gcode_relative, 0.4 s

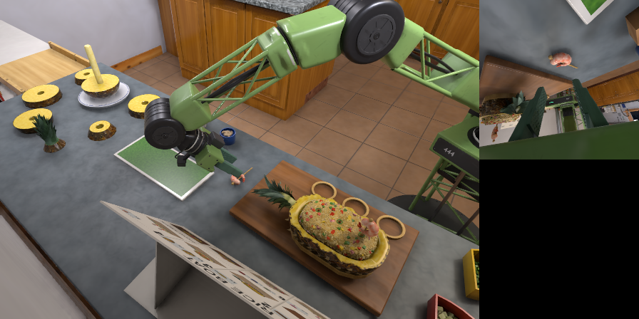R 897 -259 68, -66 18 -73, -22 -97 -3, 47. Base. Camera 1168 259 650, -35 -64 -69, -88 48 -1

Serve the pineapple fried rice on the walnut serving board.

G91 G1 X3.8 Y-12.0 Z-19.5 A-2.0 B0.0 C-4.2 S47.5
